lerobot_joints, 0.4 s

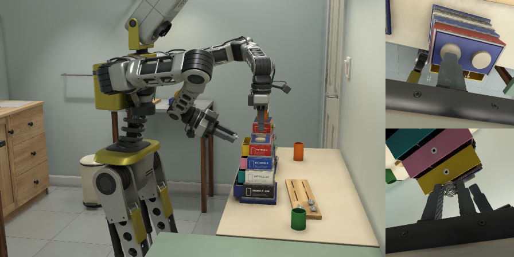R joints 100 6 -129 136 16 -97 -27, 378 -8 205, 87 22 -45, -8 95 31, 22. L joints 104 18 -105 87 104 -80 77, 466 42 232, 0 0 -100, 18 -98 0, 0. Torso joints 467. Base. Camera 813 -1464 577, -36 91 -22, 93 37 -2
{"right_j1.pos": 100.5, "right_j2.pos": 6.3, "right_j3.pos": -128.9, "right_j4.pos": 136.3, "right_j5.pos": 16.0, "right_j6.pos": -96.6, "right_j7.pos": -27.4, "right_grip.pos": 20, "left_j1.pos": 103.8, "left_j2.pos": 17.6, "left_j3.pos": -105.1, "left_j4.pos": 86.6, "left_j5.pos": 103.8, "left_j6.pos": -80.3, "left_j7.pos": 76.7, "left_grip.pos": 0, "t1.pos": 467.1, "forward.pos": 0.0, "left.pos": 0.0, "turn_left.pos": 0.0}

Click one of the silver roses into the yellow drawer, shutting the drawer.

{"right_j1.pos": 94.7, "right_j2.pos": -0.3, "right_j3.pos": -139.2, "right_j4.pos": 131.6, "right_j5.pos": 4.3, "right_j6.pos": -103.3, "right_j7.pos": -24.5, "right_grip.pos": 0, "left_j1.pos": 103.4, "left_j2.pos": 17.5, "left_j3.pos": -105.2, "left_j4.pos": 86.8, "left_j5.pos": 103.2, "left_j6.pos": -79.7, "left_j7.pos": 77.1, "left_grip.pos": 0, "t1.pos": 467.6, "forward.pos": 0.3, "left.pos": 0.1, "turn_left.pos": 0.0}
